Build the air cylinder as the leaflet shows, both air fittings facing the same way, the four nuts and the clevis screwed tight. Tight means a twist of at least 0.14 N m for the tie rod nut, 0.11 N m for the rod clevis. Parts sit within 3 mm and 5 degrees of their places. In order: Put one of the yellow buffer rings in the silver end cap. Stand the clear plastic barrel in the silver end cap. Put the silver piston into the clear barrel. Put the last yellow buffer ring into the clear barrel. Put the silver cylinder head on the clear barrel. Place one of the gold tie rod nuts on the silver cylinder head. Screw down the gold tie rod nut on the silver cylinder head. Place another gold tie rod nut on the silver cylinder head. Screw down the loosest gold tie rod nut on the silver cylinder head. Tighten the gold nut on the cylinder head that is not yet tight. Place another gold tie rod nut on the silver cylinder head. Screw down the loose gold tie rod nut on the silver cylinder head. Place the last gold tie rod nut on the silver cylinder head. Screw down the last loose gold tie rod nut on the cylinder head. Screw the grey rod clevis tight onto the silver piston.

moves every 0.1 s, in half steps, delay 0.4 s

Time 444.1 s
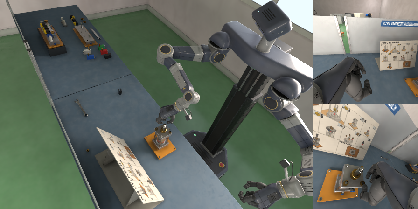C549 R538739420499600498401499489009t517530607i517565608m506543574r490540565l479539559e532674492 L609705318457579544571499570009t518470606i518436607m506457574r490460566l478461559e706697358

R446458586476488495500e573488657
R446458586476488495500e590490642 Le498498498
R446458586476488493500e597486622
R444458588476488493500
R444458588476488493500
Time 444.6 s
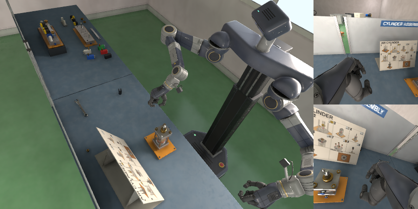C549 R524727441505598478402500479009t517530607i518564608m506543574r490540566l479539559e538666531 L609705318457579544571500570009t518470606i518436607m506457574r490460566l478461559e706697358

R444458586476488493500
R444458584476488493500
R444460584476488491500
R446460584476486491500
R461468564480488493500
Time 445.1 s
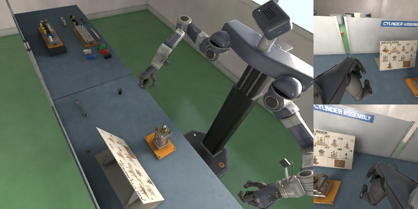C549 R510715463514590459405500468009t517530607i518564608m506543574r490540566l479539559e562664562 L609705318457579544571500570009t518470606i518436607m506457574r490460566l478461559e706697358

R485484531
R500496506
hold
hold
hold
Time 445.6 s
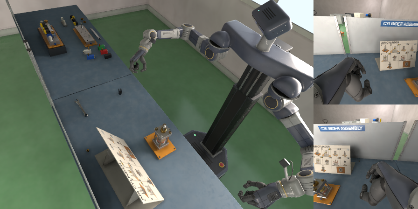C549 R496705483525579443409499459009t517530607i518564608m506543574r490540566l479539559e571678566 L609705318457579544571500570009t518470606i518436607m506457574r490460566l478461559e706697358

hold
B503496495
B508488487
B513480479
B518472471
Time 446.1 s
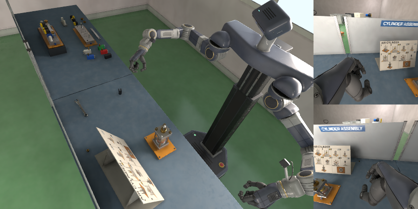C549 R497705483525579444409499458009t517530607i518564608m506543574r490540566l479539559e571678566 L609705318457579544571500570009t518470606i518436607m506457574r490460566l478461559e706697358

B523465463
B527458456
B530453450
B532448445
B534445442
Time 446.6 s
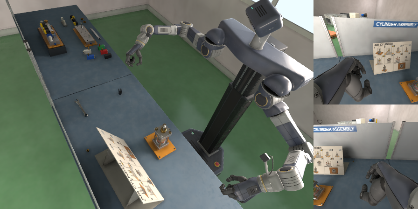C549 R488704499521579442406499465009t517530607i518564608m506543574r490540566l479539559e568678574 L588705326460579547576500565009t518470606i518436607m506457574r490460566l478461559e691697359

B535443440
B536442439
B535443439
B534445441
B532448445
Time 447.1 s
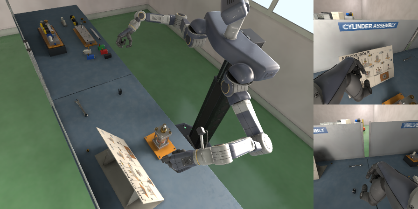C549 R467705546509579439401500485009t517530607i518564608m506543574r490540566l479539559e563678603 L530705357471579554588499548009t518470606i518436607m506457574r490460566l478461559e641697367

B530452449
B527457454
B523464461
B519471469
B514479477
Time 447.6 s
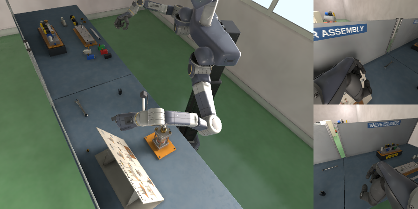C549 R457705602495579439400500507009t517530607i518564608m506543574r490540566l479539559e563678636 L477705403484579559596499527009t518470606i518436607m506457574r490460566l478461559e586697389

B509487486
B504495494
hold
hold
hold
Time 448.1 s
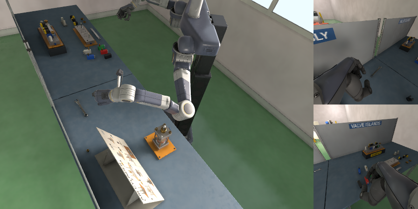C549 R457705633488579439402500520009t517530607i518564608m506543574r490540566l479539559e567678656 L452705434491579561599499515009t518470606i518436607m506457574r490460566l478461559e556697408

hold
hold
hold
hold
hold
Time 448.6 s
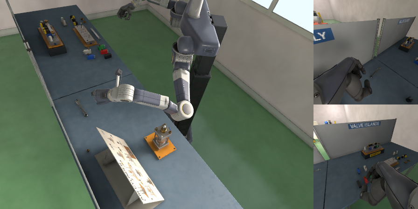C549 R458704633487579440402499520009t517530607i518564608m506543574r490540566l479539559e567678657 L452705434491579561599500515009t518470606i518436607m506457574r490460566l478461559e554697409

L493538486489482498500t499503500i499497500
L482576476477466494500
L478588474473460492500t500502500
L475590473472458490500e497504502
L474590472472458490500
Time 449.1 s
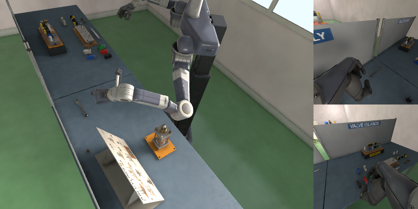C549 R458705634487579440402499520009t517530607i518564608m506543574r490540566l479539559e567678657 L451706434490580560599500517009t518470606i518436607m506457574r490460566l478461559e553697410

L474590472472460487500
L474590472474460483500
L472590473476458482500e437514513
L472592473478458481500e426514518
L473592470478458478500e416512525
